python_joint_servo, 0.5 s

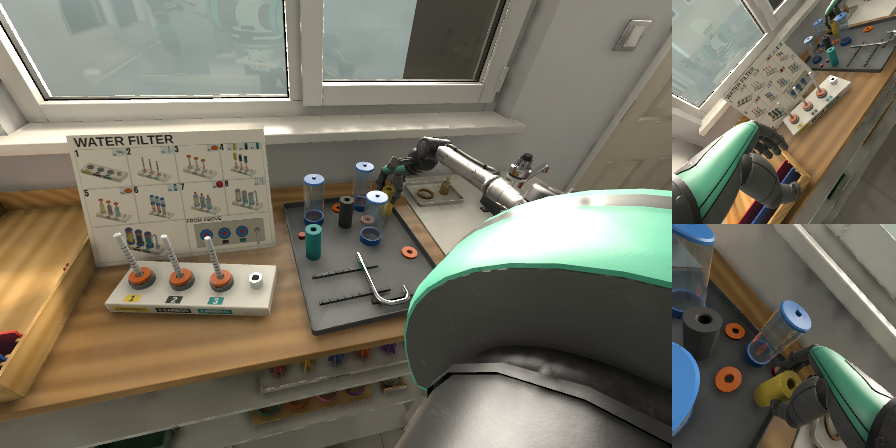R joints 19 70 -8 56 80 -49 -17, 461 -695 70, 0 -1 -100, 96 -28 0, 31, tips 15 25 124, 25 70 125, 7 71 125, -9 40 60, -21 40 54. L joints -51 124 57 105 118 -47 -16, 496 154 262, -1 0 -100, -58 81 0, 50, tips 15 -14 124, 21 -79 125, 4 -79 125, -12 -80 122, -27 -82 109. Torso joints 297. Base. Head -45 37. Camera 93 -62 542, 52 -57 -64, -71 -70 5
right.servo_j([0.327, 1.219, -0.141, 0.973, 1.391, -0.852, -0.299])
right.gripper.move(0.031)
right.move_thumb(0.015, 0.025, 0.124)
right.move_index(0.025, 0.070, 0.125)
right.move_middle(0.007, 0.071, 0.125)
right.move_ring(-0.009, 0.040, 0.060)
right.move_little(-0.021, 0.040, 0.054)
left.servo_j([-0.891, 2.161, 1.003, 1.841, 2.051, -0.821, -0.280])
left.gripper.move(0.050)
left.move_thumb(0.015, -0.014, 0.124)
left.move_index(0.021, -0.079, 0.125)
left.move_middle(0.004, -0.079, 0.125)
left.move_ring(-0.012, -0.080, 0.122)
left.move_little(-0.027, -0.082, 0.109)
torso.move(0.297)
base.move(0.000, 0.000, 0.000)
head.move(-0.792, 0.643)

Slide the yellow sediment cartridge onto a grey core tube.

right.servo_j([0.392, 1.254, -0.123, 0.963, 1.426, -0.950, -0.382])
right.gripper.move(0.016)
right.move_thumb(0.019, 0.058, 0.111)
right.move_index(0.022, 0.052, 0.120)
right.move_middle(0.006, 0.052, 0.118)
right.move_ring(-0.010, 0.042, 0.057)
right.move_little(-0.021, 0.040, 0.052)
left.move_middle(0.004, -0.080, 0.125)
